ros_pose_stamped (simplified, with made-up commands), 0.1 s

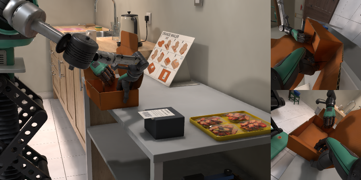R 472 -82 811, -8 6 -100, -7 100 6, 43, tips 15 20 124, 22 77 125, 4 79 125, -13 79 122, -28 76 109. L 472 163 818, 59 -2 -81, -1 100 -3, 0, tips 15 -39 124, 21 -51 125, 4 -52 124, -12 -53 121, -28 -50 109. Base. Camera 35 -1487 1249, 32 91 -26, 94 -33 0
right_pose: {position: {x: 0.4724, y: -0.0818, z: 0.8107}, orientation: {x: 0.035, y: -0.998, z: -0.029, w: 0.040}}
right_gripper: {position: 0.0428}
right_thumb: {thumb_x: 0.0153, thumb_y: 0.0201, thumb_z: 0.1237}
right_index: {index_x: 0.0215, index_y: 0.0770, index_z: 0.1253}
right_middle: {middle_x: 0.0044, middle_y: 0.0787, middle_z: 0.1250}
right_ring: {ring_x: -0.0125, ring_y: 0.0786, ring_z: 0.1215}
right_little: {little_x: -0.0276, little_y: 0.0765, little_z: 0.1094}
left_pose: {position: {x: 0.4720, y: 0.1631, z: 0.8184}, orientation: {x: -0.012, y: 0.951, z: -0.014, w: 0.310}}
left_gripper: {position: 0.0000}
left_thumb: {thumb_x: 0.0147, thumb_y: -0.0392, thumb_z: 0.1238}
left_index: {index_x: 0.0208, index_y: -0.0509, index_z: 0.1249}
left_middle: {middle_x: 0.0044, middle_y: -0.0524, middle_z: 0.1238}
left_ring: {ring_x: -0.0120, ring_y: -0.0533, ring_z: 0.1208}
left_little: {little_x: -0.0276, little_y: -0.0500, little_z: 0.1094}
base: {forward: 0.0000, left: 0.0000, turn_left: 0.000}

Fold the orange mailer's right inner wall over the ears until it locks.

right_pose: {position: {x: 0.4742, y: -0.0858, z: 0.8034}, orientation: {x: 0.036, y: -0.998, z: -0.021, w: 0.041}}
right_gripper: {position: 0.0358}
right_thumb: {thumb_x: 0.0153, thumb_y: 0.0241, thumb_z: 0.1237}
right_index: {index_x: 0.0204, index_y: 0.0727, index_z: 0.1253}
right_middle: {middle_x: 0.0044, middle_y: 0.0757, middle_z: 0.1250}
right_ring: {ring_x: -0.0125, ring_y: 0.0779, ring_z: 0.1215}
right_little: {little_x: -0.0276, little_y: 0.0735, little_z: 0.1094}
left_pose: {position: {x: 0.4720, y: 0.1635, z: 0.8164}, orientation: {x: -0.012, y: 0.952, z: -0.013, w: 0.307}}
left_thumb: {thumb_x: 0.0177, thumb_y: -0.0582, thumb_z: 0.1158}
left_index: {index_x: 0.0198, index_y: -0.0349, index_z: 0.1178}
left_middle: {middle_x: 0.0044, middle_y: -0.0494, middle_z: 0.1228}
left_ring: {ring_x: -0.0116, ring_y: -0.0517, ring_z: 0.1205}
left_little: {little_x: -0.0271, little_y: -0.0499, little_z: 0.1093}
base: {forward: 0.0001, left: 0.0000, turn_left: 0.000}
